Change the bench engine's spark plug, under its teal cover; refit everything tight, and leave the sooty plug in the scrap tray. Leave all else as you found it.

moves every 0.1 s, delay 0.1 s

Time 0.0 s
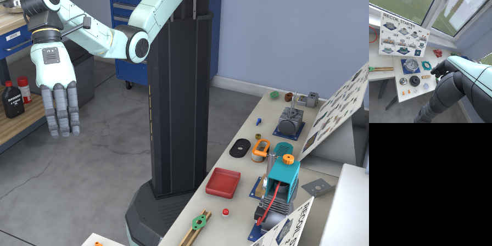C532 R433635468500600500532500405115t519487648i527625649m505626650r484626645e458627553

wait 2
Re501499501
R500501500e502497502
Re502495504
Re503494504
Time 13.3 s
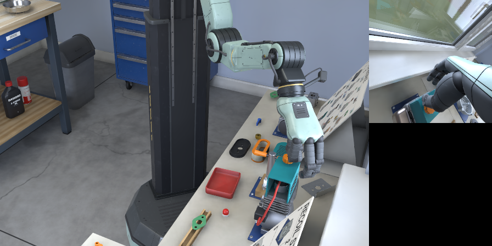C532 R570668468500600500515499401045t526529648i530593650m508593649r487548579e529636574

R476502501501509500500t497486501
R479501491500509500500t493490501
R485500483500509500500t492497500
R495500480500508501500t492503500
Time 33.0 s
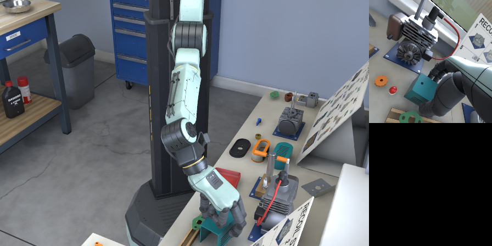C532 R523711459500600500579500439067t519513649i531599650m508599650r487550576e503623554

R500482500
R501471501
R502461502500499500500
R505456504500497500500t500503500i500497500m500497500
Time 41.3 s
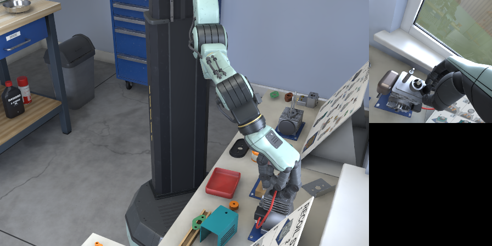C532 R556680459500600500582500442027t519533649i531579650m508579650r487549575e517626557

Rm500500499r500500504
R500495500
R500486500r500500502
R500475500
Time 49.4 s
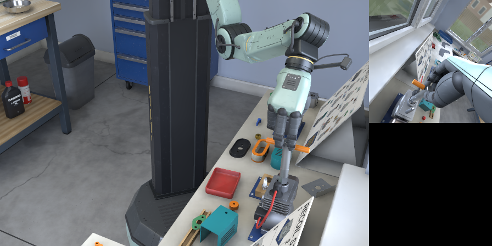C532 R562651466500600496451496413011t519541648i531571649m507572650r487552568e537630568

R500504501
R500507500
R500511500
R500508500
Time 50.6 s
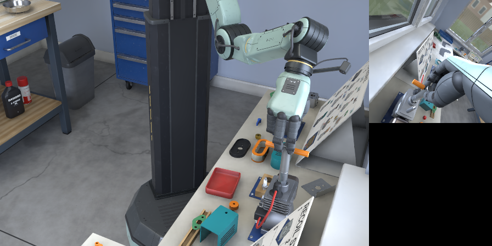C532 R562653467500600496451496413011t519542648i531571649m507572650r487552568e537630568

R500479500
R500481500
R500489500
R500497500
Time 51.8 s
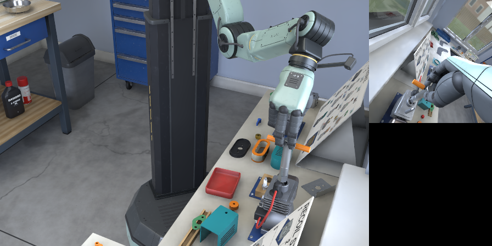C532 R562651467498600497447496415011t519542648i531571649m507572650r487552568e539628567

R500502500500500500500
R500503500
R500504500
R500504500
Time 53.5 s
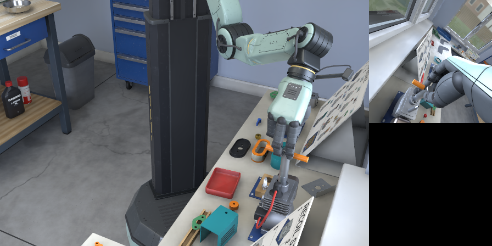C532 R562657467498600497447496415014t519540648i531573650m507574650r487552568e538630568

R499498500500498500500t500497500i500503500m500503500
R498501499502487499500t500492500i500508500m500507500r500498503
R498506498504476498500t500490500i500510500m501510500r500499506
R498506498502468499500t501489500i500511500m501511500r500499506
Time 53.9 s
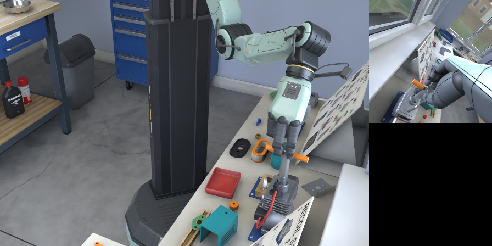C532 R562657466499600499459499409025t519535649i531578650m507579650r487551569e534631569

R498505499500464499500t501489500i500511500m501511500r500499507
R498505500500464499500t500489500i500511500m500511500r500498505
R498504499500464500500t500488500i500511500m500511500r500498505
R498504499500465500500t500488500i500511500m500511500
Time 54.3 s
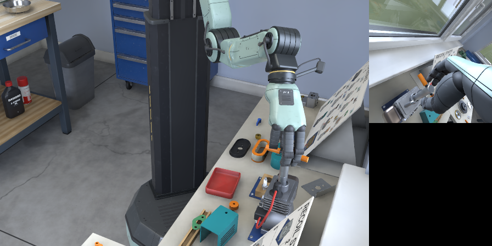C532 R561660466499600500511500401052t519521649i531592650m508593650r487549578e526634570

R498503499500469499500m500507500
R498502498500474499500
R499501498500478499500
R500500499500479499500
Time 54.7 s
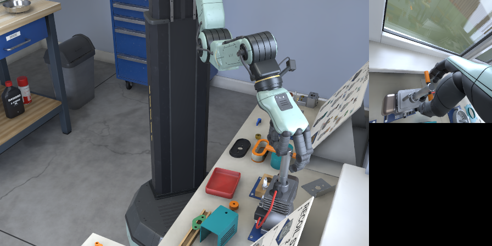C532 R560661465499600500554500416071t519511649i531601650m508602650r487548580e521633566

R501500499500478499500
R500500499500477500500
R501500499500474500500
R501500500501470500500t496500500
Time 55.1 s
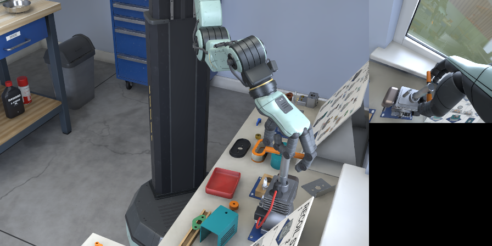C532 R561661465500600499579500439073t524510649i529602650m508602650r487548580e519628559

R502500500501467500500t494501500
R502500500500465500500t493501500
R501500500500474499500t493501500
R500499500t498500500
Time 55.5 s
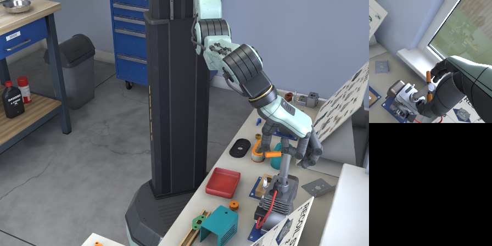C532 R561661465500600500599500483072t519511649i531602650m508602650r487548580e519617548

R499499501500498500500t501500500
hold
hold
R498499510500502500500t501499500i500501500m500501500
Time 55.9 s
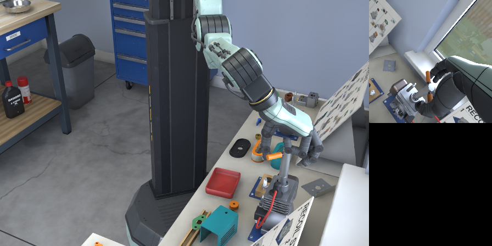C532 R561661465500600500599500488072t519511649i531602650m508602650r487548580e519616548

R495498521500503500500t501495500i500504500m500504500
R488498528500504500500t501492500i500509500m500508500
R480499530500506500500t500490500i500513500m500510500
R468500526501507500500t500489500i500515500m500511500
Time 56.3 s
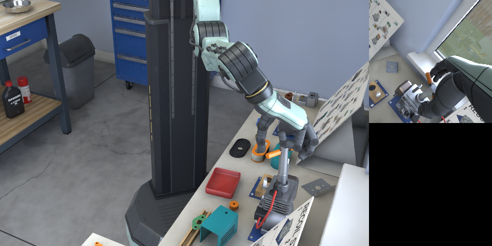C532 R557660474500600499598500482084t520505649i531609650m508607650r487548580e516628559

R458501518501508500500i500512499
R458501500501509500500
R465501483501509500500i500497500
R480500469501509501500i500494501
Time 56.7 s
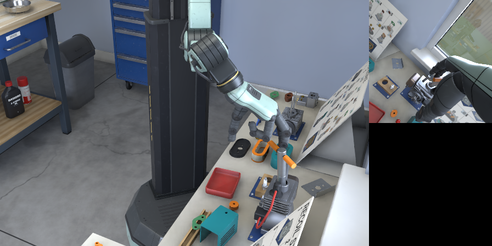C532 R541660478501600499595499470105t519495649i531623649m508617650r487548580e508631563

R498500463501509501500
R517500467500510501500m499500499
R532500477499509501500
R542499494499509500500
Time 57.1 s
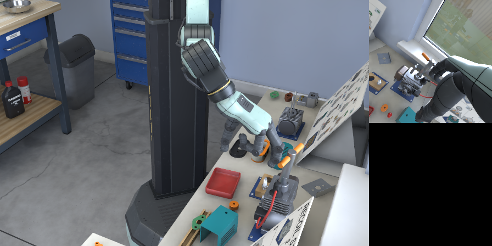C532 R542661464500600501590500456102t519495649i531617650m508616650r487548580e511625555

R545499511499509500500
R536500529499509500500
R523500541499509500500m500500501
R503500545499509500500
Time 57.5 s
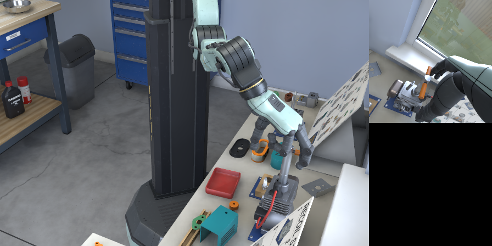C532 R558660469500600501584501446102t519495649i531616650m508617649r487548580e517630562

R486500542500509500500
R471500528501509500500
R462501512501509500500
R464501493501509500500
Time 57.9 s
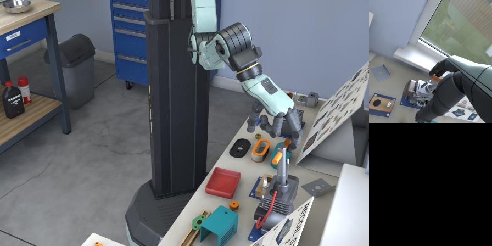C532 R553660486500600499575500434103t519495649i531617650m508618650r487548580e515641578

R472501477501508500500m500498500
R488500465500509500500
R505500462500509501500m500499499
R525500468500509501500
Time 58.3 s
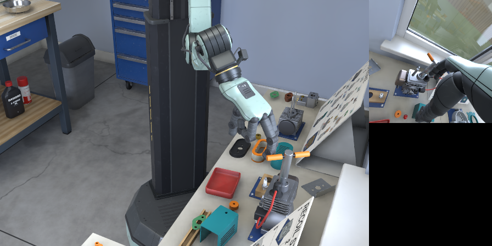C532 R542660475501600500564500423102t519495649i531617650m508616650r487548580e513637572

R539500479499509500500
R546499498499509500500
R545499516499509500500
R534499532499509500500m500501501
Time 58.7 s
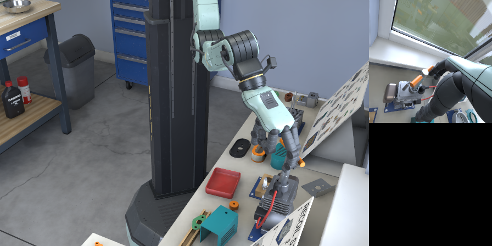C532 R558660470500600501552501415101t519495649i531616650m508616649r487548580e521636571

R519500542499509500500
R499500543500509500500
R482500536501508500500
R470500521501508500500
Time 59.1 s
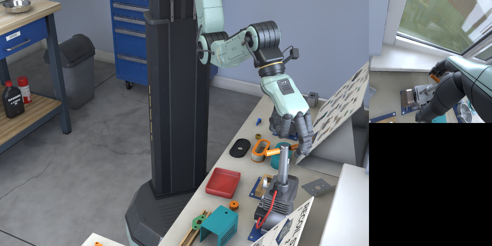C532 R563660487500600499540499408103t519495649i531617650m508618650r487548580e521644587

R463501504501509500500
R467501485501509500500m500498500
R477500471500509500500
R495500462500509501500m500499499
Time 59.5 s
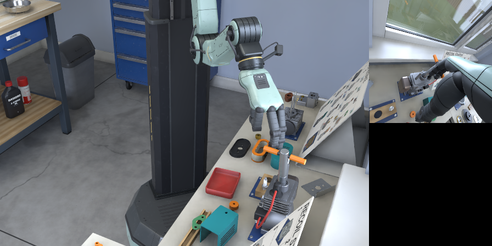C532 R550660488501600500528500404102t519495649i531617650m508617650r487548580e518645588

R513501460500509501500
R531500469500509501500
R542499483500509500500m500501500
R546499502499509500500
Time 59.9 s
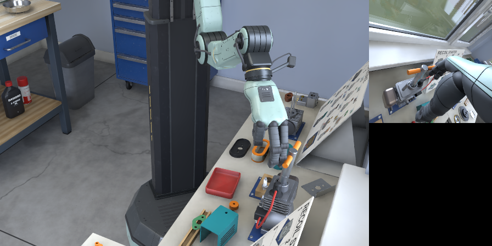C532 R556661471500600501513501401101t519495649i531616650m508616649r487548580e525637574

R543499519499509500500
R530499533499509500500
R514499541499509500500
R494501539500508500500
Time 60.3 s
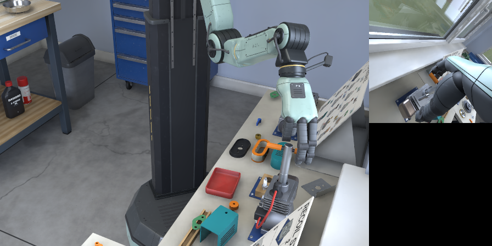C532 R572660481500600500498500400102t519495649i531617650m508616649r487548580e531640582

R478501530501508500500
R467500514501509500500
R463500497501509500500
R469501478501509501500m499499501
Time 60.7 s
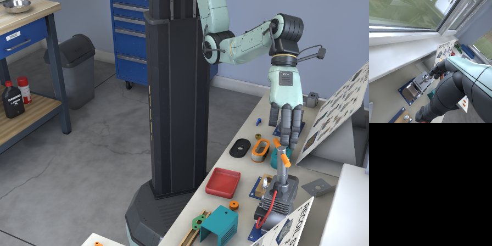C532 R564660491501600499486499401102t519495649i531617650m509617649r487548580e527643589

R482501465501509501500
R501500459500509500500
R518500459500509500500m500501500
R534499471500509501500
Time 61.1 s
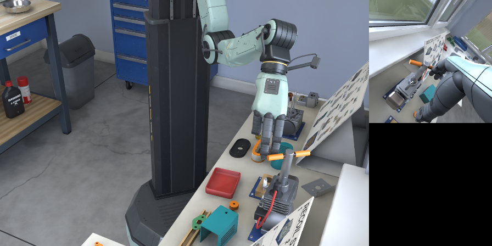C532 R557661475501600501471501404101t519495649i531616650m508616650r487548580e530636575

R545499486499509501500
R546499505498509500500
R540499522499509500500
R524500534500508500500
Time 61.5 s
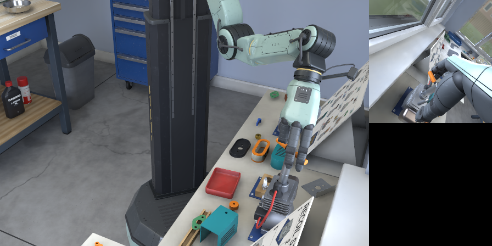C532 R575660472500600500457500410102t519495649i531617650m508617650r487548580e542630572

R506500539500508500500
R487500534500509499500
R473500524500509500500
R464501507501509500500
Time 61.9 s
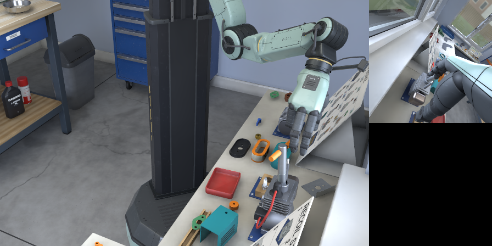C532 R575660487500600499445499416102t519495649i531617650m508617650r487548580e540636581

R463501488501509500500
R472500470501509500500m500499499
R485500460501509500500
R501500460500508501500
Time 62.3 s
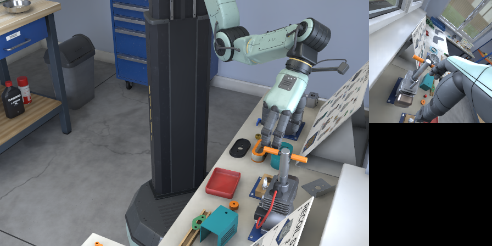C532 R561660480501600500434500425101t519495649i531616650m508616650r487548580e538633573

R513500466500507501500t500501500i500499500m500498500
R520499475499506500500t500504500i500496500m500495501
R520499485499502500500t500508500i500492500m500491501
R509499495499487500500t500510500i500490500m500490500
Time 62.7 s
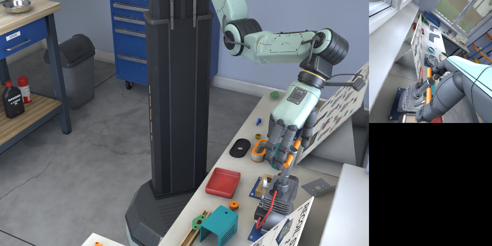C532 R567661467500600500427500432095t520498649i531613650m508612650r487548580e545622562

R498500503499471500500t500511500i500503500m500495500
R492501506500464499500t500503500m500495500
R489500504500464499500t500503500
R489501501500464499500i500499500m500499500
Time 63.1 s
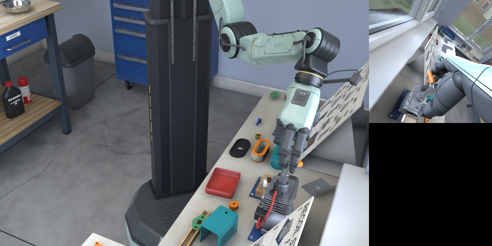C532 R566660467500600501462500408082t520508649i530614650m508604650r487548580e535632570

R491502498500465500500t500511500i500492501m500496499r500500498
R492502496499466500500t501523498i500486501m500490498r500500496
R491501497500469499500t502531495i499482500m500485497
R490500498500472499500t501526495i499483499m500487498r500500496
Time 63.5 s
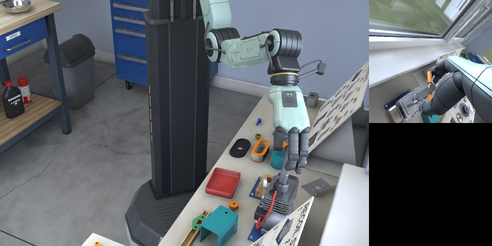C532 R562661466499600500514500401057t520524648i530604651m508596649r487548577e526635571

R493499498500480499500t500506499i500488498m500497500r500500497
R497500499500491499500t499502500i500492498m500491500r500500497
Rt499497502m500493501r500501497
Rt499497501i501500500r500501497
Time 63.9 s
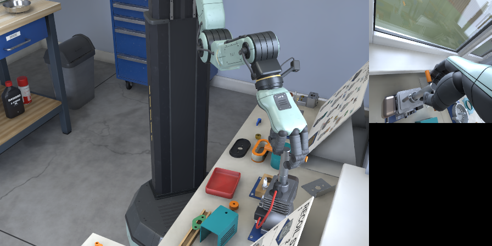C532 R560661466500600500538499407029t521538646i530588649m508585648r487548573e523635570

Rt499496502i501500501m500498501r500501497
R501499501500507500500t499494501i501502501m500502501r500500499
R503498502500516500500t499486502i500507501m500511502r500499504
R504496502501524501500t499478501i500513500m500520501r500499507
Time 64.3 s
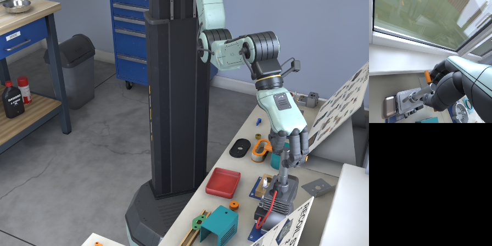C532 R560661466501600500530500405034t520533648i531589650m508582649r487549570e524635571

R503495501500531501500t500484501i500508500m500515501r500499509
R502495500500536500500t500508500i500492500m500494500r500500506
R501495500500537500500t500512500
R500494500500534501500t500514500i500489500m500488500
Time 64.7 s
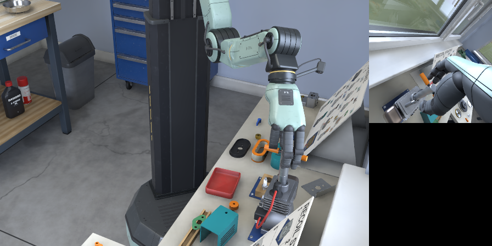C532 R562659466501600500482500402051t519522649i531593650m508592650r487548580e532633570

R500495500500530501500t500504500i500494500
R500496500500524501500t500503500i500494500m500495500
R501497500500517501500t500499500i500498500m500498500
R500498500500511501500t500505499i500497500m500496499r500500499
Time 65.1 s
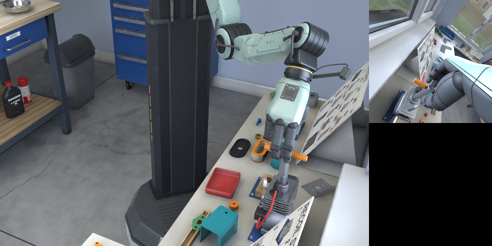C532 R562657466500600500443500418034t519530649i531583650m508583650r487548580e538628566

R500499500500507500500t500502500i500498500m500498500r500500499
Rt500505500i500494500m500495500r499500500
R500500500501501500500t500504500i500494500m500495500r500500501
Rt500505500i500494500m500494500
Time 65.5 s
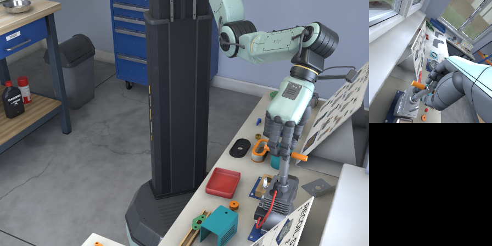C532 R562657466500600500436500423026t520534649i531579650m508579650r486548579e540626565

Rt500504500i500494500m500494500
Rt500504500i500494500m500494500
Rt500505500i500494500m500494500
R500500500t500500499i500494500m500500499
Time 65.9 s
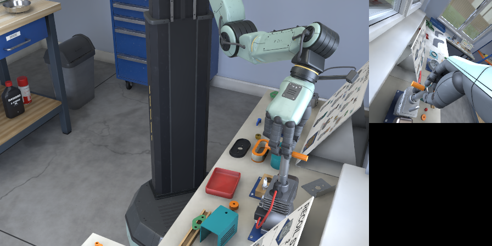C532 R561657466500600500435500424015t520538649i531572650m508573651r487548580e540626565

hold
Rt500510497i499496498m500494497r500500498
Rt501517496i499494497m500491497r500500496
hold
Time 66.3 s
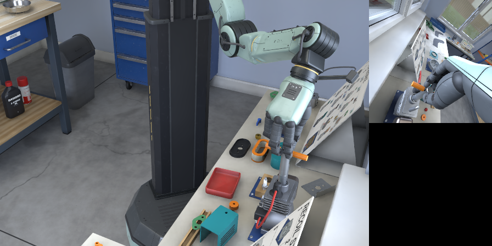C532 R562657466500600500436500424012t519538648i531569650m508571650r487548579e540626565

Rr500500496
Rr500500497
Ri498494498m499491497r500500497
Rt502515496r500500497
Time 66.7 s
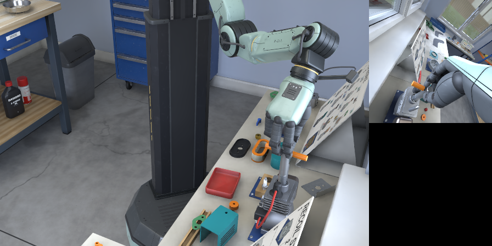C532 R561657466500600500436500424011t520540649i531569650m509572650r487548574e540626564

hold
Rt502516495m499491496r500501497
R500496500i499493497r500501497
R500488500m500490496r500501497
